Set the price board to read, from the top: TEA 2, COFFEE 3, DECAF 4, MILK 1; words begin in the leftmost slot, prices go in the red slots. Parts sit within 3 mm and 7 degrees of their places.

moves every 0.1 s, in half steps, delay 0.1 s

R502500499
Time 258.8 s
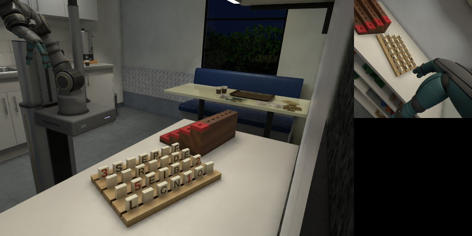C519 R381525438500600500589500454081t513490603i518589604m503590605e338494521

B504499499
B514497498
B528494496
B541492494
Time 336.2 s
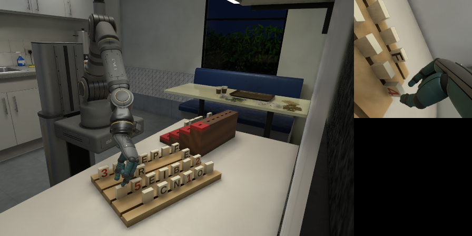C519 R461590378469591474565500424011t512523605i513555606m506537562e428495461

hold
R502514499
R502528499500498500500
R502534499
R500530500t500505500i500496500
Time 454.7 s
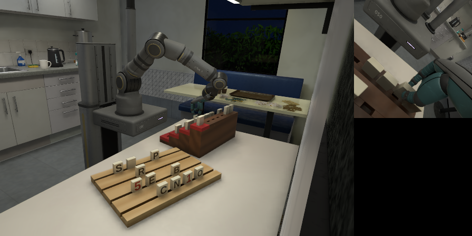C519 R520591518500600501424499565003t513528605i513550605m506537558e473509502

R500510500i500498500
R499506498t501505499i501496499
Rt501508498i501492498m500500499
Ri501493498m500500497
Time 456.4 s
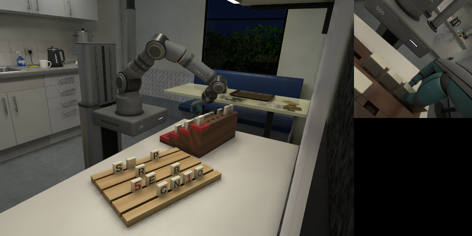C519 R520594518500600501424499565007t513525605i513552606m506537557e473510501

Ri500503500m500500502
Rm500501503
Rm500500502
Rm500500502
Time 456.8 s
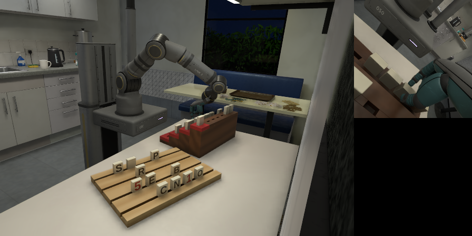C519 R520594518500600501424499565010t513523605i513556606m506537560e473510501

hold
R500488500m499500502
R500466500
R499436488500504500500
R501410470500514500500
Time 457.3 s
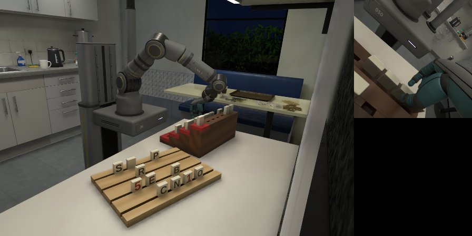C519 R520589518500600501425499566011t513523605i513556606m505537562e472508502

R500398441500532500500
R501398411500552500500
R503408386500572500500
R504420367500590500500
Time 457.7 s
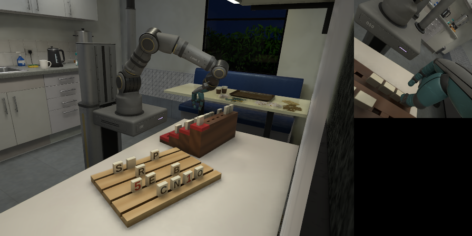C519 R520572506500600501444499583011t513523605i513556606m505537562e465503501

R507436361500600500500
R508450362500604500500
R509462367500604500500
R510472368500604500500
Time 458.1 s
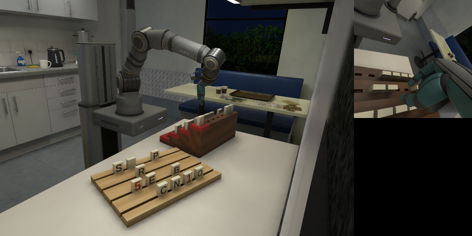C519 R522563483501600501500499600011t513523605i513556606m505537562e459503496

R507480368500604500500
R507490368500604500500
R503500368500604500500
R500510368500604500500
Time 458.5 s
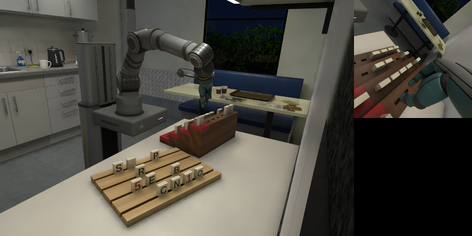C519 R523560460500600501557499582011t513523605i513556606m505537562e455505492

R494522367500604500500
R490536368500604500500
R484550367497604500500
R477560367497604500500
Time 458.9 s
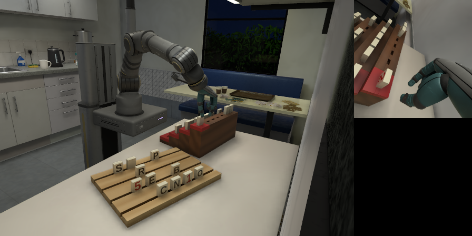C519 R522565438500600501594499534011t513523605i513556606m505537562e453507488

R469566370497604500500
R463572372498606501500
R458572378498604501500
R453572384498600501500
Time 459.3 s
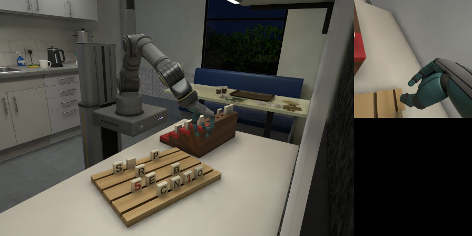C519 R516577416500600501596500473011t513523605i513556606m505537562e453510486

R450568398498590501500
R456560416498578501500
R463548438498560501500
R476534458498542501500
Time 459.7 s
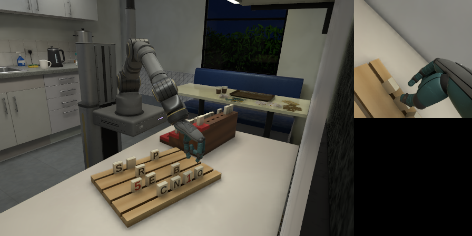C519 R508587400500600501573500432011t513523605i513556606m505537562e457514483

R484522477498526501500
R493510490
hold
hold
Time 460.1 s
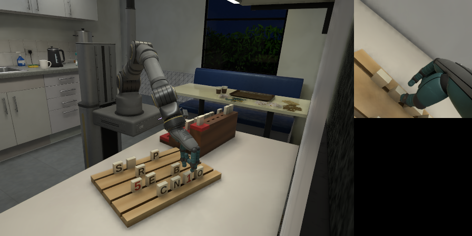C519 R506590397500600500564500424011t513523605i513556606m505537562e459516483

hold
hold
hold
R501502502
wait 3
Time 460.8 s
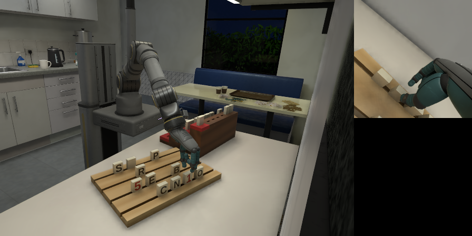C519 R506590397500600500565500424011t513523605i513556606m505537562e459516483

R500514500500502500500
R500526500500504500500
R500534500
R500528500t500504500i500496500
R500518500t500503499i500496499
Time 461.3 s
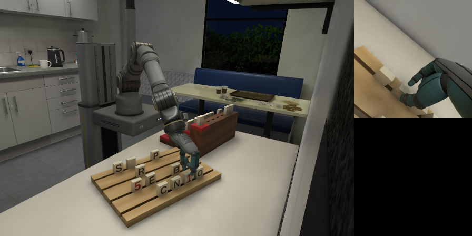C519 R506594397500600500563500423011t513523605i513556606m505537562e460517482

Rt500508498i500492498m500499499
Rt500501500i500498500m500499501
Rt500503499i500496499m500499500
Rt501506498i501493498m500500498
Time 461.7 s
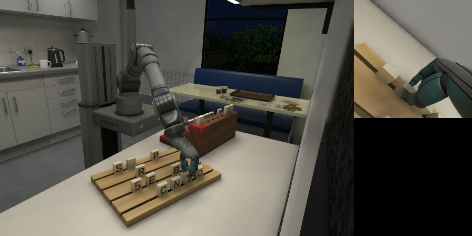C519 R506596397500600500563500423004t513527604i513551605m505536562e460518482

Rt501507498
Rm500500497
R500498500m500500497
R500494500
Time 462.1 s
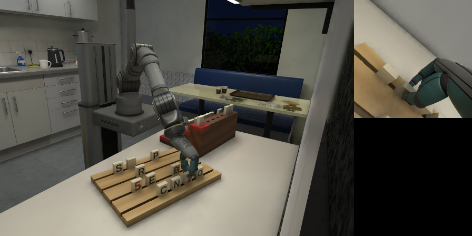C519 R506596397500600500563500423002t513528604i513550605m505536559e460518482

R500486500m500500497
R500470500
R501452502500498500500
R500434510499488498500m500500498
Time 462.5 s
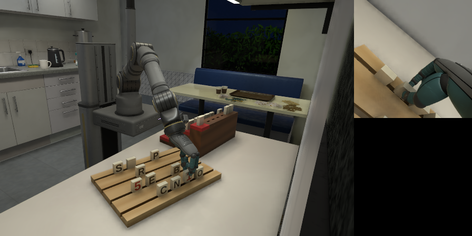C519 R506592397500600500564500423002t513528604i513550605m505537556e459516483

R496426522500474500500
R489426540500452500500
R486432556500434500500m500501498
R484440570500416500500
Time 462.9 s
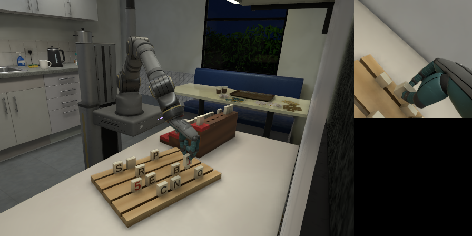C519 R505580403500600500579500439002t513528604i513550605m505537554e453510486

R482446582500404500500
R481450587500396500500
R480456590502394499500
R481460591502394499500
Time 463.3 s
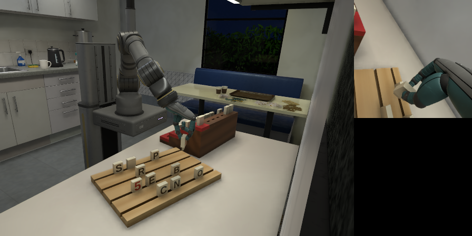C519 R502571417500600499600500491003t513528604i513550605m505538553e445506487

R480464590502394499500
R480466590503394500500
R480470590503394500500
R480474590503394500500
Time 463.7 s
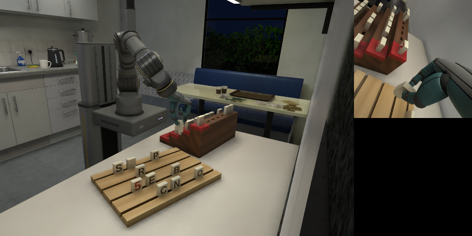C519 R498565432501600499586500550003t513528604i513550605m505538553e444506486

R480478590503392500500
R481482591503392500500
R483486590501392502500
R481492591501394502500
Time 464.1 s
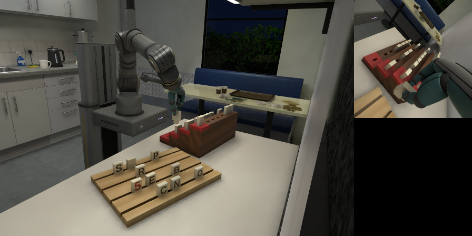C519 R495562448501600500541500591003t513528604i513550605m505538553e446505488

R480498590501394502500
R480508590501394502500
R482516589501394502500
R483530588501396502500
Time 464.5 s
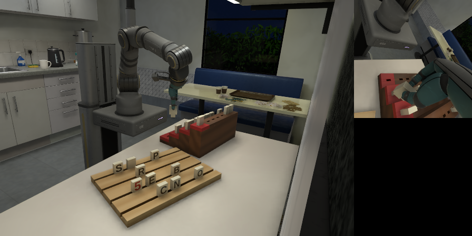C519 R492563463501600500480500598003t513528604i513550605m505538553e448501494

R483544583501402502500
R483566573501414502500
R487582561501430502500
R491580543501450502500
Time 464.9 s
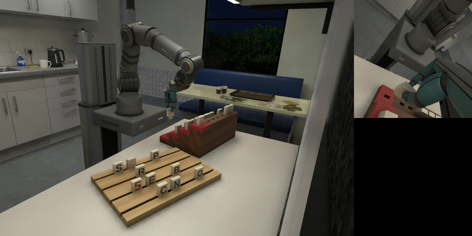C519 R489573476499600500434499575003t513528604i513550605m505538553e449498499

R495566528500466500500
R498540514500482500500
hold
hold
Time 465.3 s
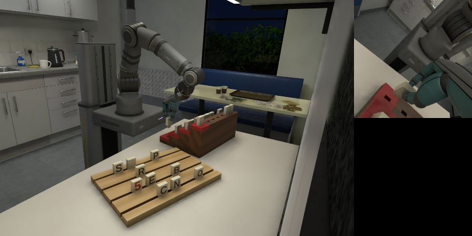C519 R488581479499600501423499564003t513528604i513550605m505538553e451499499

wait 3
R499498498
hold
hold
R499524498500502500500
R499546498499504498500
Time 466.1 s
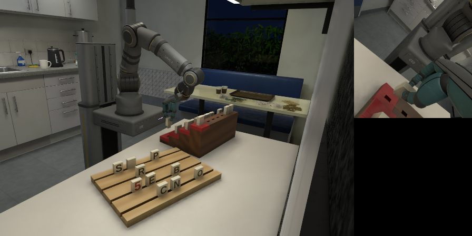C519 R488582479499600500423499564003t513528604i513550605m505538553e451499498

R499554498
R499542498500504497500
R500526500
R500518500
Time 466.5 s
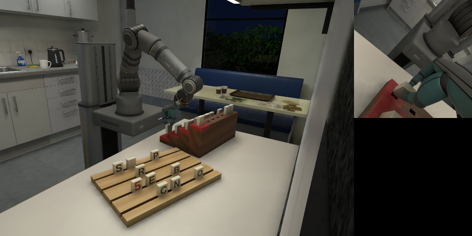C519 R488590479500600501425500566003t513528604i513550605m505538553e452501495

R500514500500500500500
R499512498
R499508498
hold
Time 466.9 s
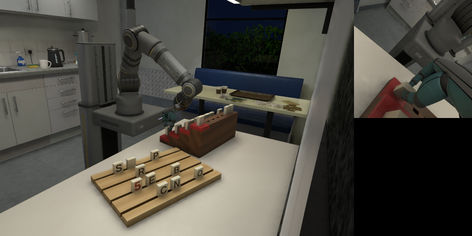C519 R488592479500600501425500566003t513528604i513550605m505538553e452502494

hold
R502500499
hold
hold
R500506500
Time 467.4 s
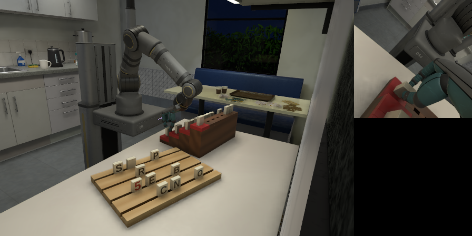C519 R488592479500600501425500566003t513528604i513550605m505538553e452502494

R500510500
R498510501
R498506501t500505499i501495499
Rt500502500i500498500
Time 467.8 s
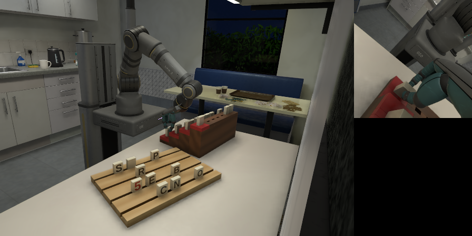C519 R488594479500600501425500566003t513528604i513550605m505538553e453503494

Rt500499500i500501500
Rt500499500i500501500
Rt500498500i500502500
Rt500498500i500502500
hold
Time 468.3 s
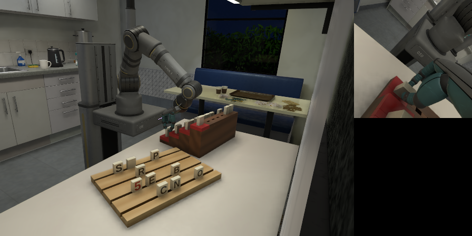C519 R488594479500600501425500566006t513526604i513552605m505538553e453503494

Ri499502500m500500502
Rt500499500i499502500
Rt500498500i500502500m500499506
R499496498m500499503
R499480498i500501500m500500502
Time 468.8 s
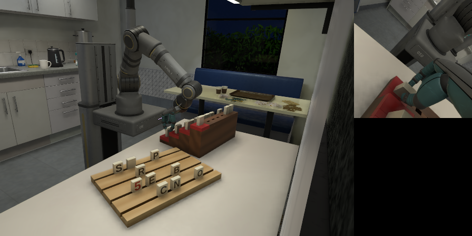C519 R488594479500600501425500566009t513524604i513555605m505537557e452502494

R499462498500502500500m500499503
R501444494500512500500
R502438489500526500500m500499503
R507438478501546502500m500500502
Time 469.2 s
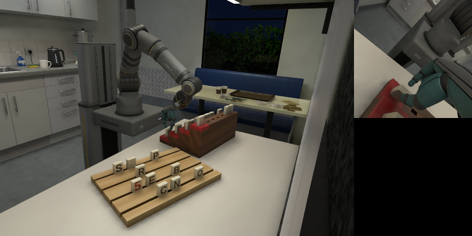C519 R488588479500600500427500568009t513524604i513556605m505535560e450500497

R510444469501564502500
R513454456500582500500
R516464447500594500500m500501501
R518476438500602500500
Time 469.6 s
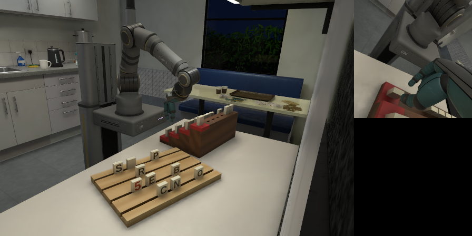C519 R489578474500600500458500591010t513523604i513556605m505535561e448500496

R520486432500604500500m500501501
R520494425500604500500
R518500418500604500500
R515506411500602500500
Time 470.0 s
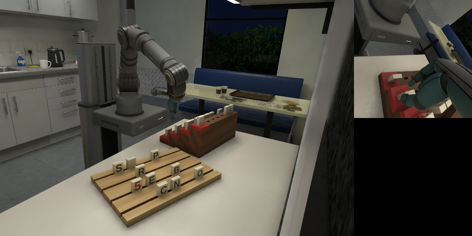C519 R493576462500600500517500599010t513523604i513556605m505536562e445502492

R514510405499602498500
R509514398499604498500
R505518393499604498500
R498520389499604498500
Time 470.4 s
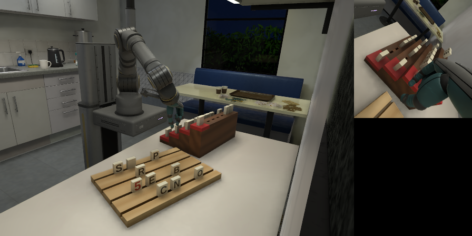C519 R495578446500600500570500571010t513523604i513556605m505536562e443504488

R493522385500604500500
R486524383500604500500
R477524381500604500500
R469526380497604500500
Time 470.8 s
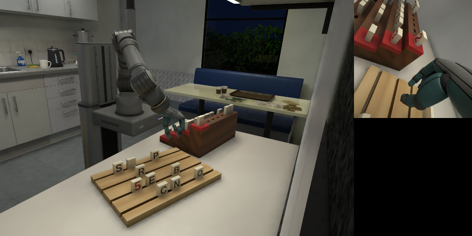C519 R494581427500600501598500518010t513523604i513556605m505536562e441506486

R460526381497602500500
R454524386498600501500
R448524392498596501500
R453522409498584501500
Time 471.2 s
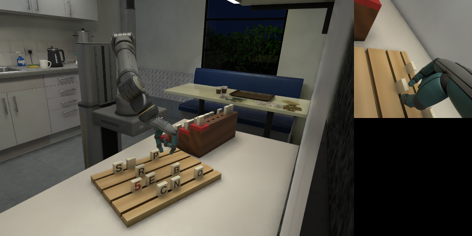C519 R487586407501600501591500460010t513523604i513556605m505536562e442509483

R457520425498570501500
R469516449498550501500
R479514466497534502500
R488508484
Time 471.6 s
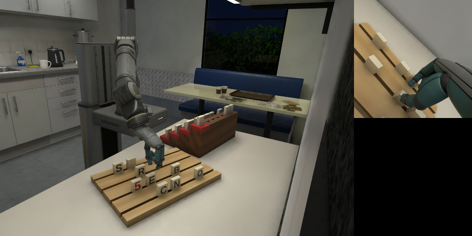C519 R480589395501600501569500427010t513523604i513556605m505536562e445511482

R495504493498508501500
hold
hold
hold
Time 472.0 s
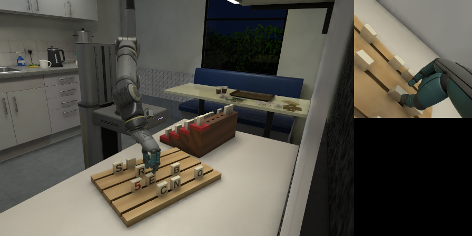C519 R479590393500600500565500424010t513523604i513556605m505536562e446512482

hold
R502514499500494500500
R502528499500488500500
R502536499
R500532500t500502500i500498500
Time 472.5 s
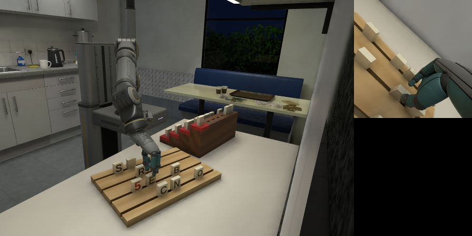C519 R479593393500600500568500427010t513523604i513556605m505536562e445514480

R500518500500498500500t500504500i500495500
hold
Rt500503500i500496500
Ri500497499
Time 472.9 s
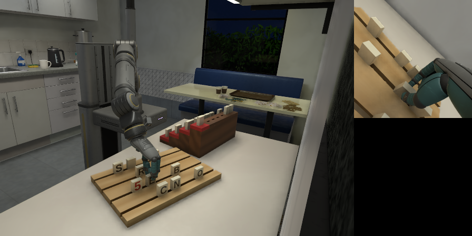C519 R479596393500600500569500427005t513527604i513551605m505536562e444515479

Rt500506499i501493498m500500498
Rt500507498i501492497m500500497
Rt501508498i501493498
Rm500500497
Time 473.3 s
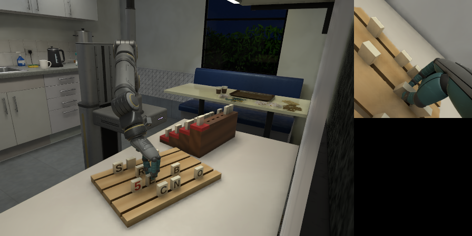C519 R479596393500600500569500427002t513528604i513549605m505537560e444515479

R500494500
R500486500m500500497
R500468500
R504448502500498500500
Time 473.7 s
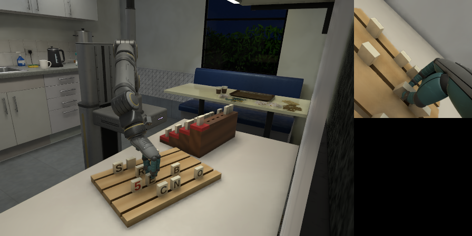C519 R479594393500600500569500427002t513528604i513549605m505537557e444514480

R515430514500488500500m500500498
R531418527500476500500
R553412551500458500500
R572406571500440500500m500500498
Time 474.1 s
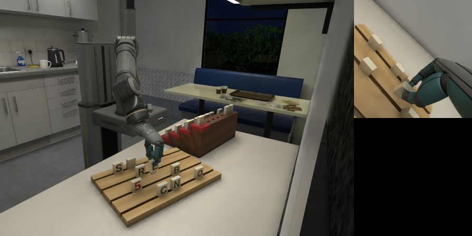C519 R483581397500600500577500436002t513528604i513549605m505537555e444509484

R588404597500424500500
R597404613500412500500
R597408627500404500500
R595412634502402499500m500501499
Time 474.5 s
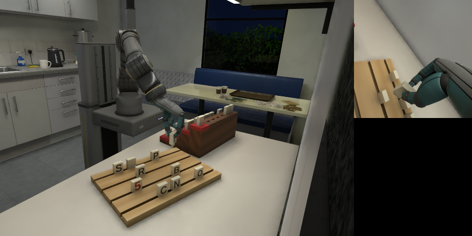C519 R498565414500600499597500478002t513528604i513549605m505537554e445504489

R586420640502400499500
R580428642502398499500
R571442646502396499500
R565454648503396500500
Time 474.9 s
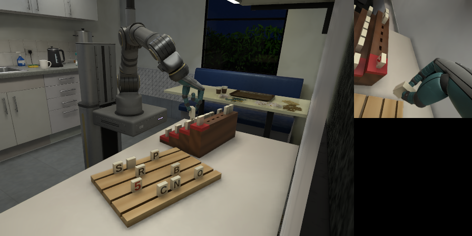C519 R512553438501600499594500535003t513528604i513549605m505538553e448502493

R558468648503394500500
R551480645503394500500
R544492643503394500500
R538502640503394500500
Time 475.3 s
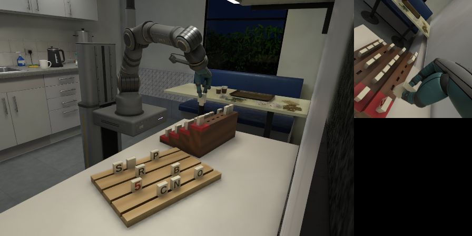C519 R521548462500600500556500583003t513528604i513549605m505538553e454502495

R531510635503396500500
R528518630502396499500e552510522
R523528623502396499500
R523536619500396500500
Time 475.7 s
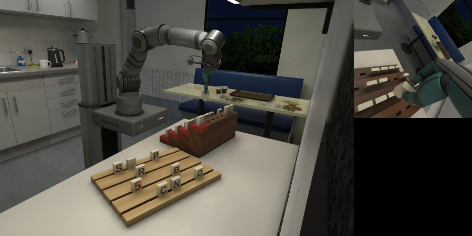C519 R526551485500600501498499600003t513528604i513549605m505538553e462504498

R520548611501398502500
R519560599501404502500
R516576584501416502500
R513588567500430500500
